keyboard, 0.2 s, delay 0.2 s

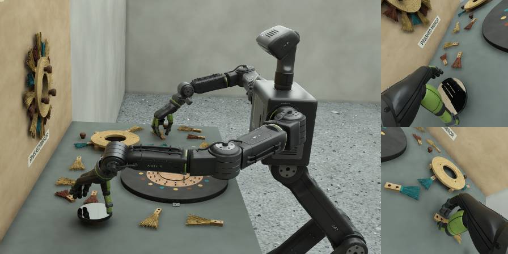R -85 710 2067, 0 100 0, -94 0 -34, 20, tips 15 29 125, 24 64 126, 6 64 125, -10 40 66, -21 39 60. L -246 679 1294, -3 100 3, 73 4 -68, 96, tips 15 18 120, 21 -111 121, 4 -112 122, -13 -113 118, -28 -110 98. Base. Camera 1580, 2 31 95, 100 -6 0

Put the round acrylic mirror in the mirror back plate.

R> x1
